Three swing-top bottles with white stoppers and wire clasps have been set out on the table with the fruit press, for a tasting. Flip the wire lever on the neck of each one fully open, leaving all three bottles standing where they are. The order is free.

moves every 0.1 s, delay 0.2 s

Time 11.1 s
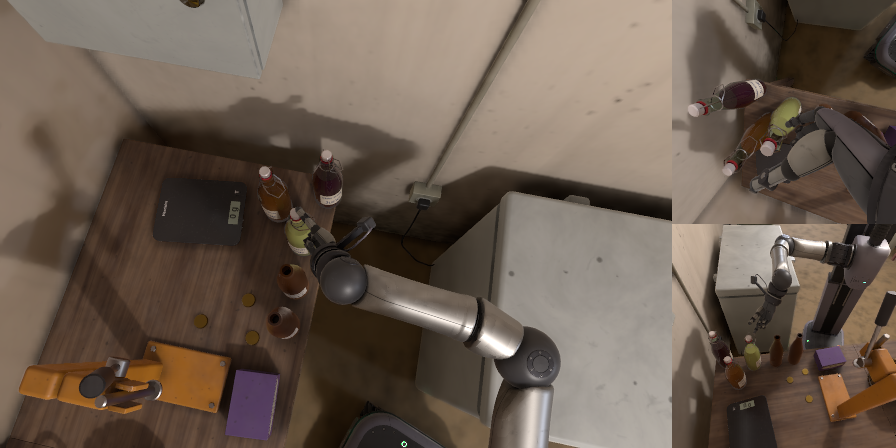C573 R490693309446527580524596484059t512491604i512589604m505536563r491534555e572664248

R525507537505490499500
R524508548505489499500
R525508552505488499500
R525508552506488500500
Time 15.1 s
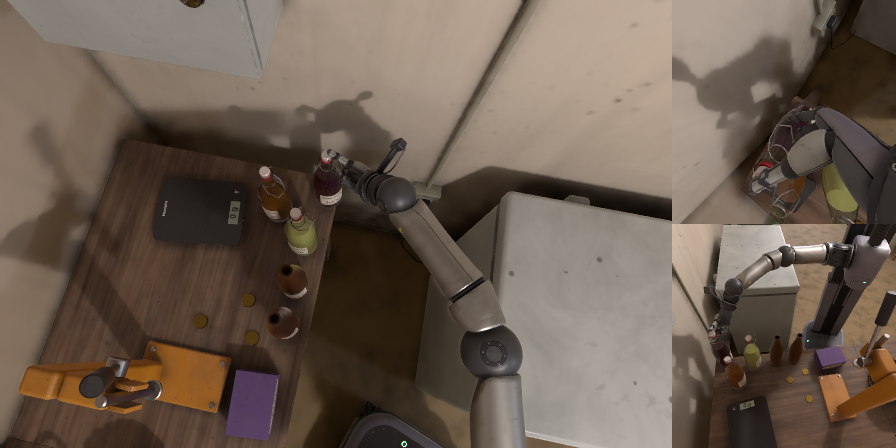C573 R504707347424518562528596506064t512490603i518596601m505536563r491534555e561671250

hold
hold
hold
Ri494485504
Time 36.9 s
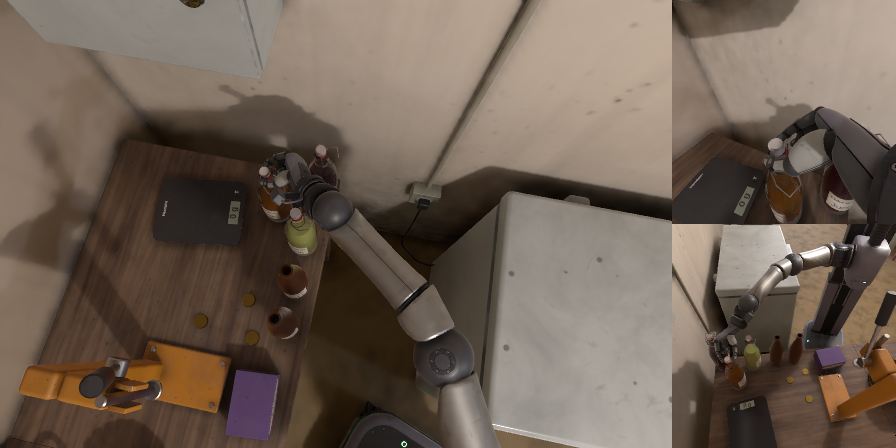C573 R468698338421560511514501599013t513520605i513554606m505537563r492534555e543670248

Rt502520491i504475488
Rt503524490i505476488m500500497r500500497
Rt503526489i505475488m500500497
Rr500500498
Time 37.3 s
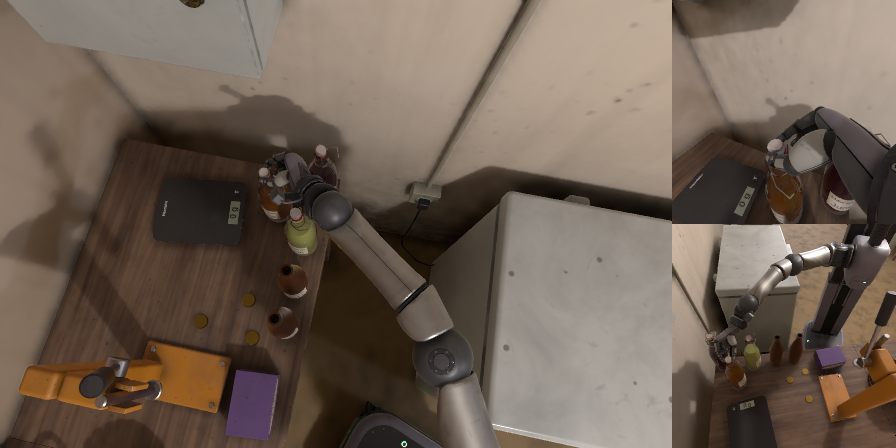C573 R468698338421560511514501599008t513523604i513551605m505537560r492534554e543670248

Rt503525490m500500497r500500498
Rr500500498
hold
Ri505474487m500500498r500500498
hold
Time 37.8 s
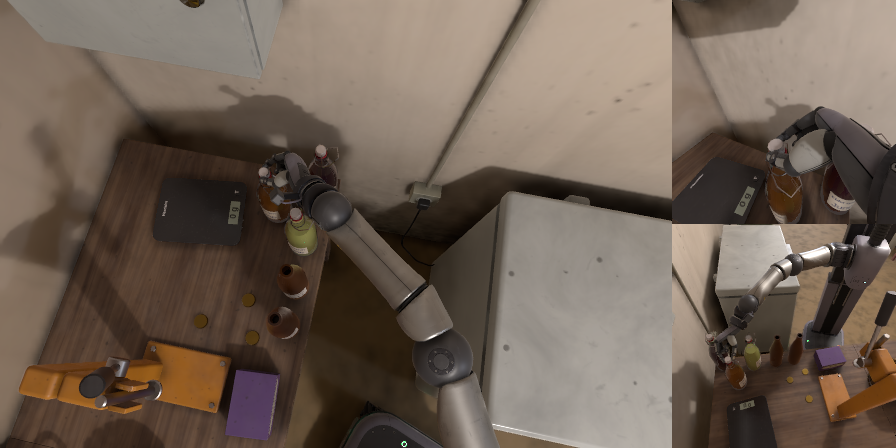C573 R468698338421560511514501599007t512525604i513551605m505537555r492534550e543670248

hold
Rm500501498r500501498
hold
R502497498
hold
Rr500501499
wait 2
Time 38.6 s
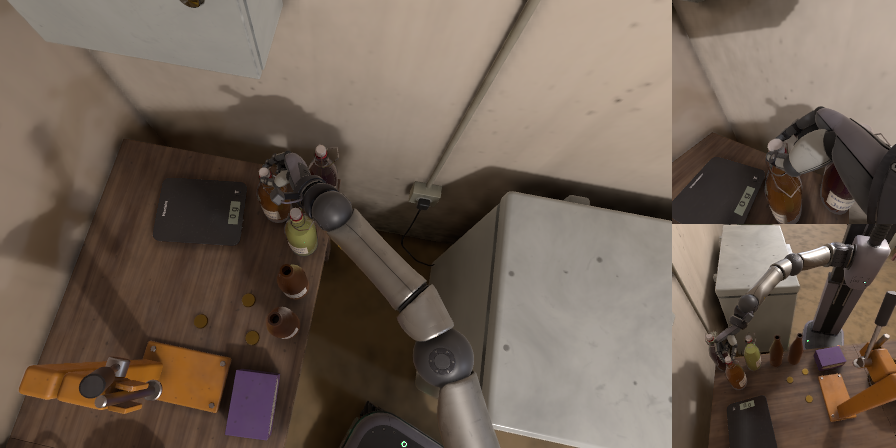C573 R468698338421560511514501599008t512525604i514551605m505538553r492535547e543670248

R501496498
R501494498
R501491498
R501489497
R501490497501500500500
Rt506525490
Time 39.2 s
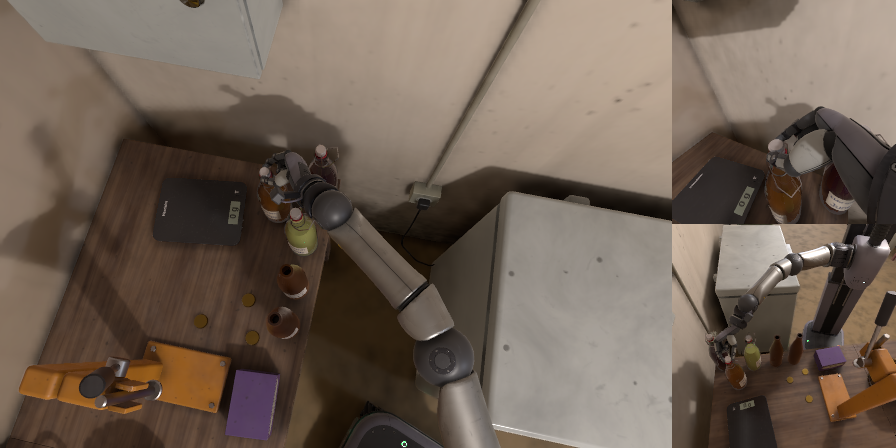C573 R468697338421560511514501599008t511525604i513551605m505538553r492536546e543670248

hold
R502493497
hold
R502494497
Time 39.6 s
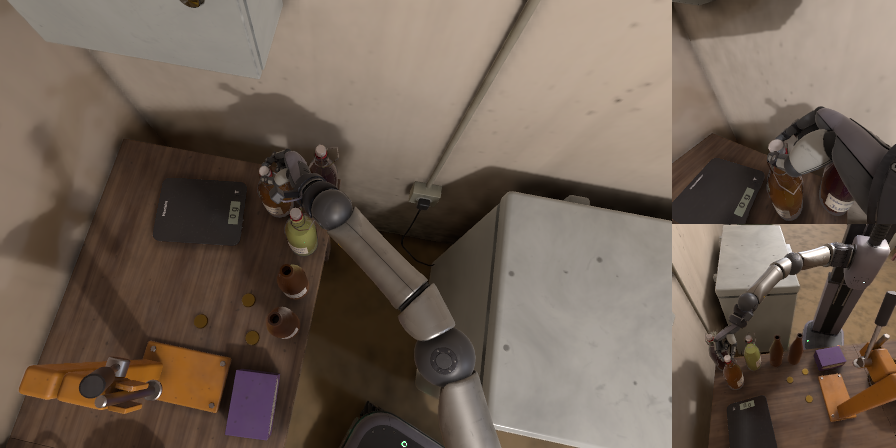C573 R468696338421560511514500599008t511525604i513551605m505538553r492536546e543669248

R501495496
R499496494500501500500
R497496490500503500500
R496496487501504500500t507525490i505474488
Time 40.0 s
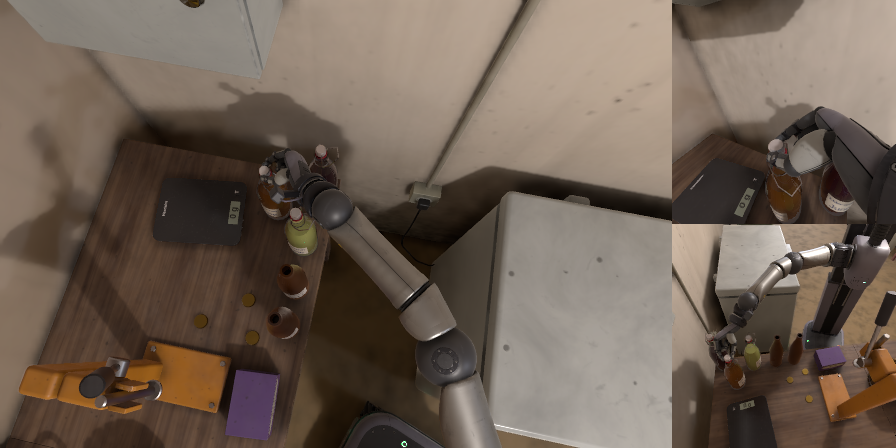C573 R468696338421560511514500599008t511525604i513551605m505538553r492536546e544669248

R496496485501505500500
R495496484500505500500
R495496484500505500500
R495496484500506500500
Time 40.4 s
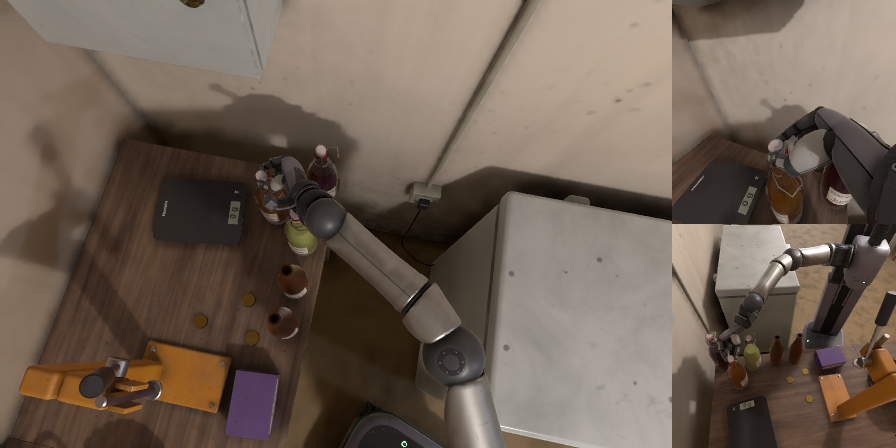C573 R466696335422561515519500598008t512525604i513551605m505538553r492536546e546666248

R496497485500505500500
R496497486500505501500
R497499489500504501500
R498500492
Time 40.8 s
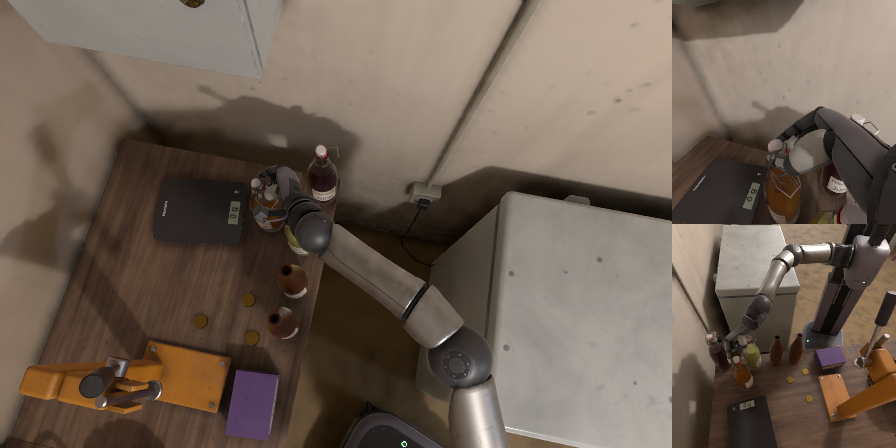C573 R464696331423561520525500597008t512524604i513551605m505538553r492536546e547662248

R500501495
R501501497
R502501498
hold
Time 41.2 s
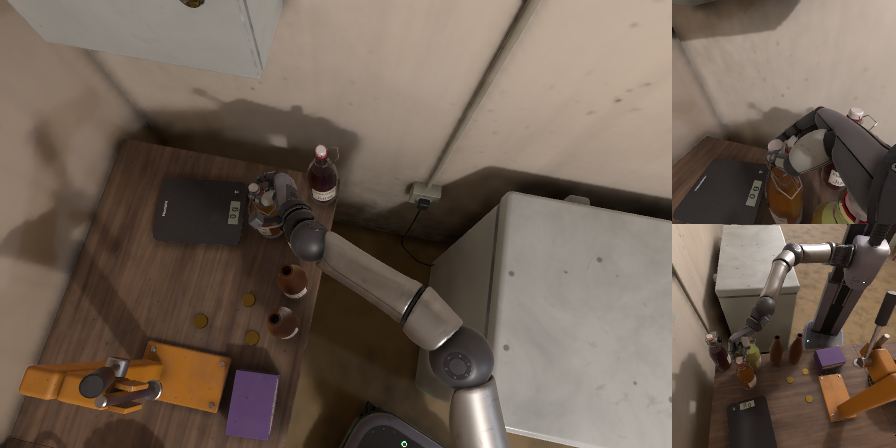C573 R463697329423560522528500596008t512524604i513551605m505538553r492536546e547661248

hold
R501497497
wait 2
R501498498
R501499498
hold
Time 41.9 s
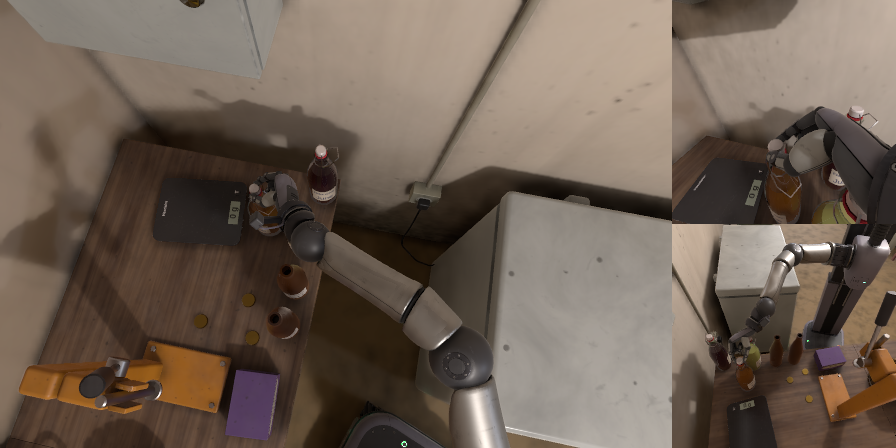C573 R463698329423560522528500596008t512524604i513551605m505538553r492536546e547662248

hold
R501497498
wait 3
R501498498t505521492i504477490
Rt502509498i501490497
Rt500499500i500501500
Rt500498500i499502500
Rt500497500i500503500
Rt500497500i500503500
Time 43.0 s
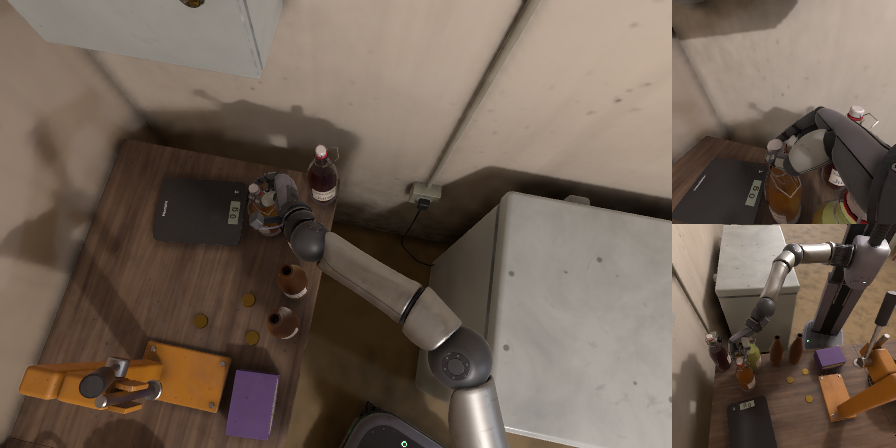C573 R463698329423560522528500596010t512523604i513552606m505538553r492536546e547662248

Rt500491500i500511499m500498503r500499503
Rt500484500i500518499m500499503r500498505
Rt500477501i500524500m500498506r500498507
Rt500476499i500522500m500499506
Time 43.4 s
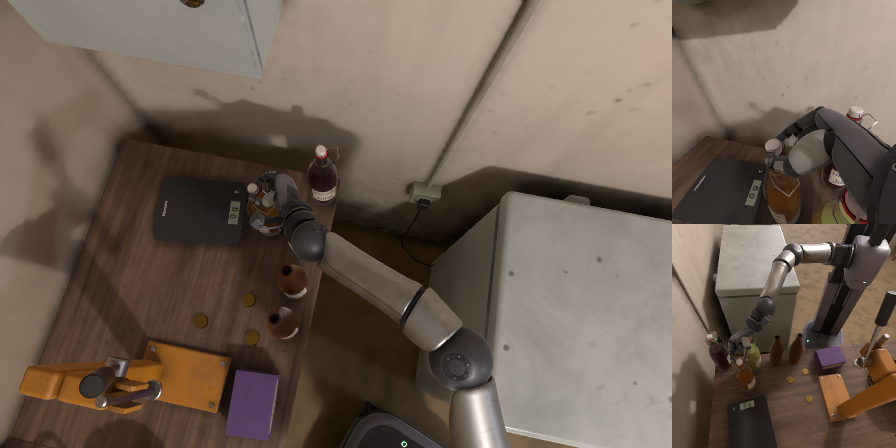C573 R464698329423560522528500596016t512519604i513558606m505538553r492535547e547662248

Ri500517498m500500505r500500504
Rm500501503
Rm500501502
hold
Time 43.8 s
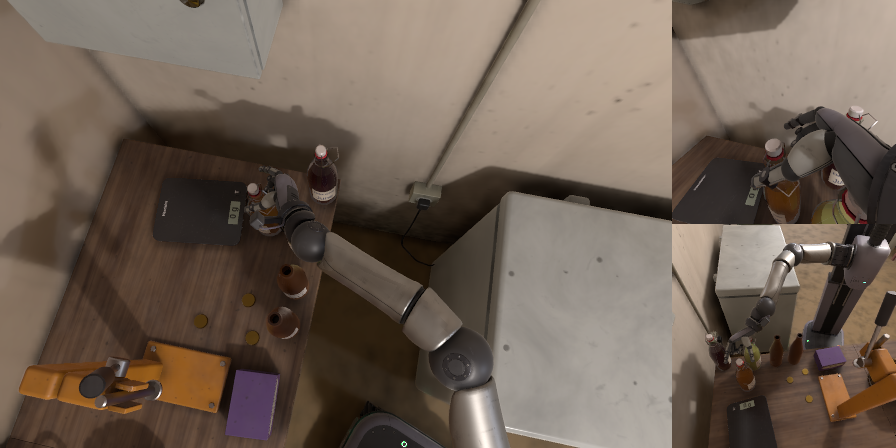C573 R464698329423560522528500596055t512493604i513586605m505536560r492533554e547662248

Rt500499500
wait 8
R501496498
R503491497
R505484496
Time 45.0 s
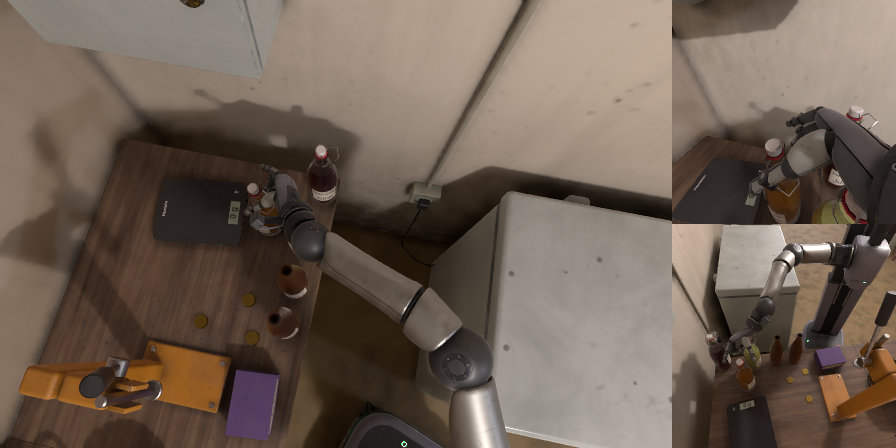C573 R464698329423560522528500596061t512489603i512589604m505537562r492534555e547662248

R507477496
R505468496497506505500
R503461497492514511500
R500455497488521517500
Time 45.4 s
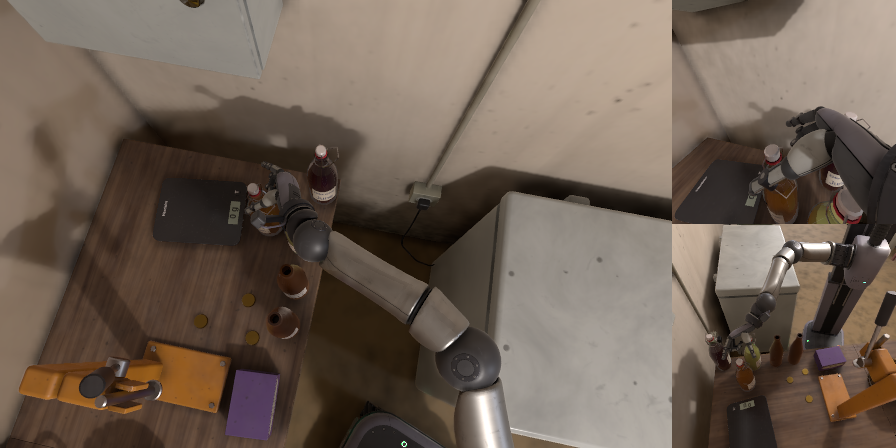C573 R465693328423560522528500596061t512489603i512589604m505537562r492534555e549660248

R498451497486524520500
R498449496485525521500
R498449496485526522500
R498452494485526522500
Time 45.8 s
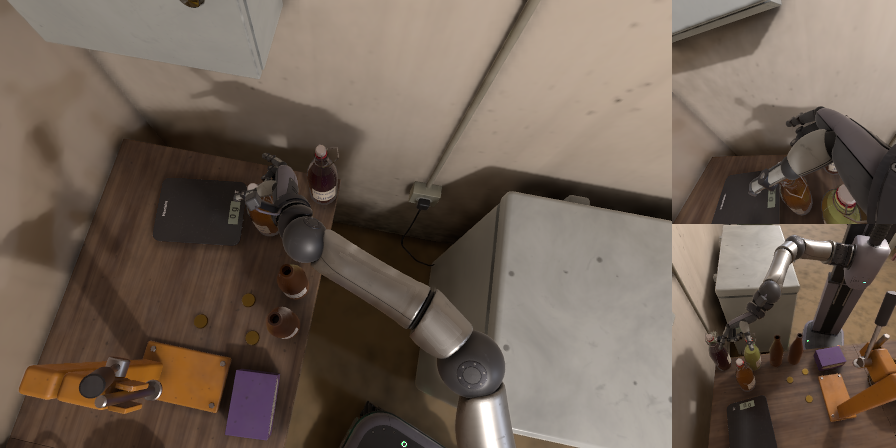C573 R465678328419549533547520586061t512489603i512589604m505537562r492534555e549655246

R497458492485526521500
R493472484485526521500
R489488477485526521500
R491508478485526521500
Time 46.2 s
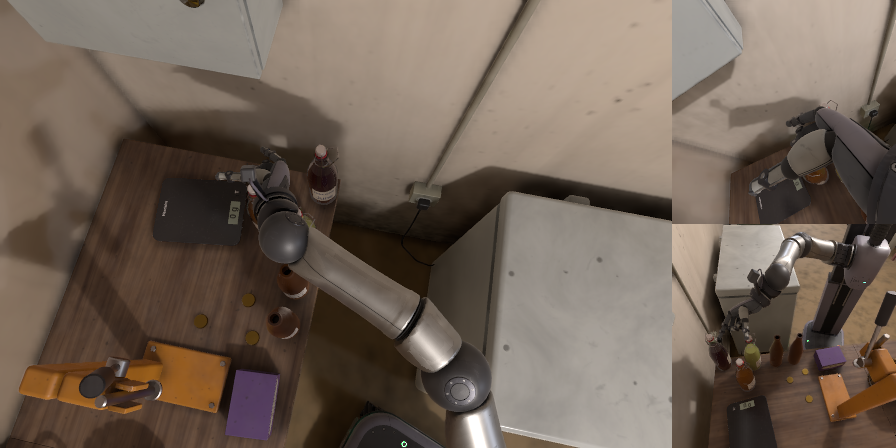C573 R465664328420537548560544567061t512489603i512589604m505537562r492534555e542650243

R497523486485526521500
R503536495485526521500
R507544500485526521500
R508549501485526522500
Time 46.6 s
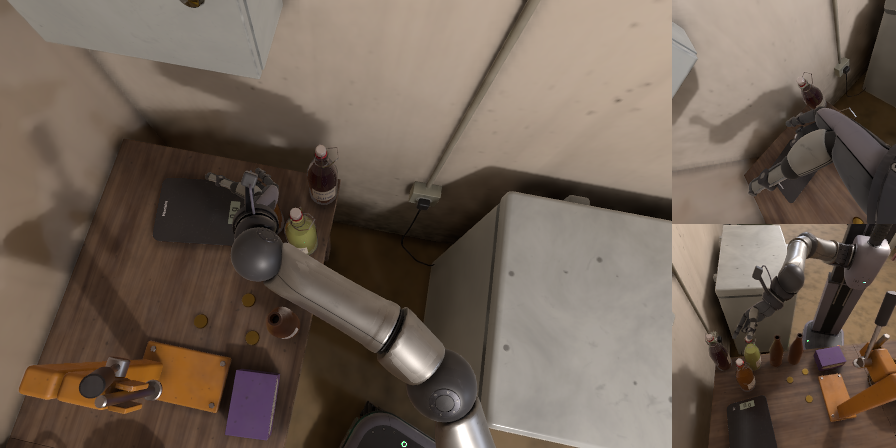C573 R462664322431528567562571534061t512489603i513589604m505537562r492534555e536648240

R508550500485526522500
R507550499485526521500
R507549499485525520500
R506543499487522518500
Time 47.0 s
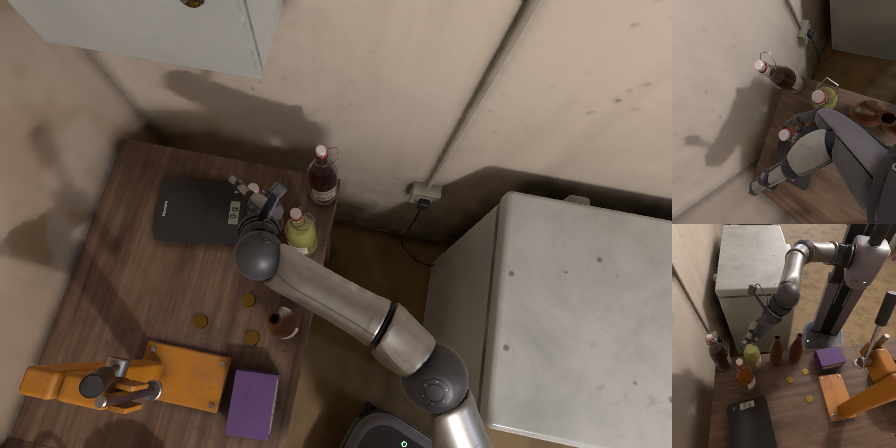C573 R465681323447525581547588503061t512489603i513589604m505537562r492534555e535653242

R505534498489517515500
R504523498493512510500
R503513498496507506500
R501506498
